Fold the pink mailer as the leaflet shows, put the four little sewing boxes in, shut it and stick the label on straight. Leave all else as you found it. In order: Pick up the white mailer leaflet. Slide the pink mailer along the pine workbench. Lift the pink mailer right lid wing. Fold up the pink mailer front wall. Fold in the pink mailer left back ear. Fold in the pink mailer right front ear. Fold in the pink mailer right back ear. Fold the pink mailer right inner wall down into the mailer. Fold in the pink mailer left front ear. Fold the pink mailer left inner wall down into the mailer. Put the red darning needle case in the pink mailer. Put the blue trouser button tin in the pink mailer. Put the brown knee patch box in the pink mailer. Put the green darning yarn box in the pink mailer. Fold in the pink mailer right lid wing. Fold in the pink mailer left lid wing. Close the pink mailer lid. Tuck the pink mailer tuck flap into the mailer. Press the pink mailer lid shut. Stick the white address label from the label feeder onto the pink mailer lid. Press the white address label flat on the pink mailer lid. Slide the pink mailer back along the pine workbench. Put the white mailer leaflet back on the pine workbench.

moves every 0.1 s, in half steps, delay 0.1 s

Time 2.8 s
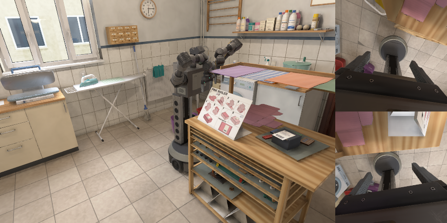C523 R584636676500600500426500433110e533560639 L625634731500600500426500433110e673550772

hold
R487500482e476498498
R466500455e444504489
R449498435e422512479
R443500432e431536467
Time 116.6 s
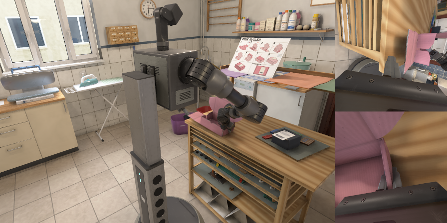C523 R607684569535583543562514423009e610606480 L541681640561565454528428436000e459585656

hold
L526504482
R501508502501498497500 L554504465498502501540
R501508502496498493500 L568492457494502506500
R501508502491500489500 L564476466492500510540
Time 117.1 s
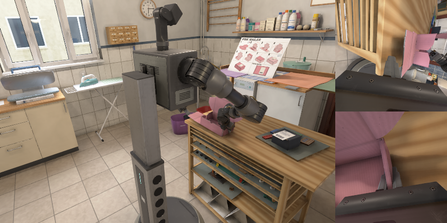C523 R607684569536583543562513423009e610606481 L547681636560565453528428437000e465587656

R501508502487500487500 L558464465492500510540e545482506
R496508505490498487500 L555460455493502509538
R492508507496496493500 L555458448494502506500
L554458447496500505512
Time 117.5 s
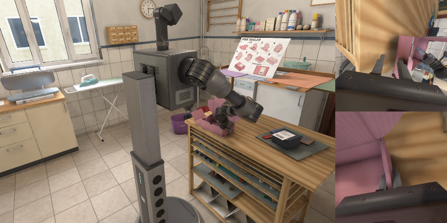C523 R608684569543584534562500422009e607608486 L560673627556566449533427441051e473584656

L552462446
L550468447499500503505
L554484449
L554504449503500501496e552510485
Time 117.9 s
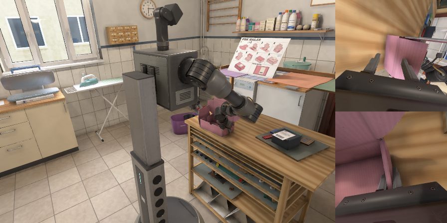C523 R608684569543584534563500422009e607608486 L570666616554566449534427441059e480584655

L548524455514498503500
L538532466527494510497
L525530480533492513500
L512530493536492513497
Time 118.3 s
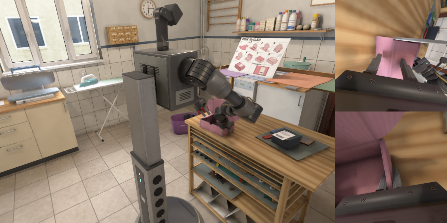C523 R608684569543584534562500422009e607608486 L577670609553574458538435434053e490585652

L504528502537492515500
L501526506537490515496
L501526506538490512500e550496479
L500528507538488510496e553500475
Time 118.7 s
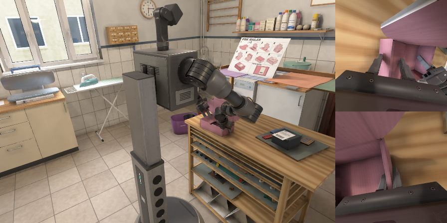C523 R608684569543584534562500422009e607608486 L578675609547586482548458423046e499584649

L500528507538488510500
L500526507537488508489
L499516510537488503500
L497508514537488499482
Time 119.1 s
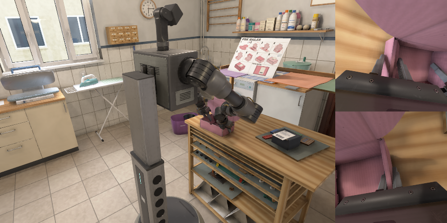C523 R608684569543584534562500422009e607608486 L578680610543590509556481419031e509587643

L498502515537486496500
L499504517536486495500
R498508501 L499508514526492496490
L500510512512496500490e501516490
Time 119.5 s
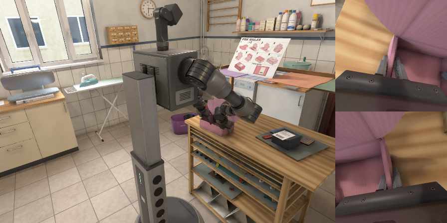C523 R607684569543584533562500421009e606608487 L578680612545582534563498422018e513590637

L502510511504498502491
hold
L502512508
hold
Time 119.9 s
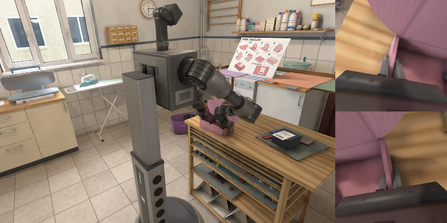C523 R607684569543584533562500421009e606608486 L577679612546582535563498422013e513591637

hold
L504504507502498503490
L504496507e495510499
L505494504500498500495
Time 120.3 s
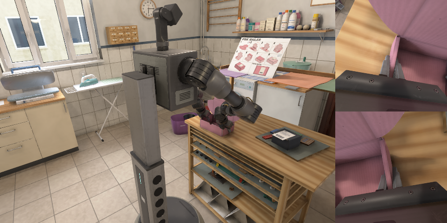C523 R607684569543584533562500421009e606609486 L577680613545582536562500422009e513592637

hold
hold
hold
hold
R498508501502496496500
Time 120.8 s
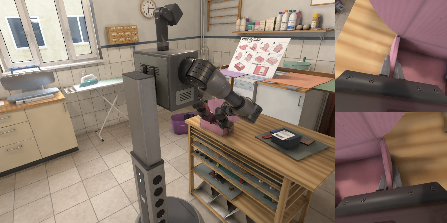C523 R607684569542584534562500421009e607608486 L577679613545582536562501422009e512592637

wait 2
L505512504
L505524504
L502530503
L502540503
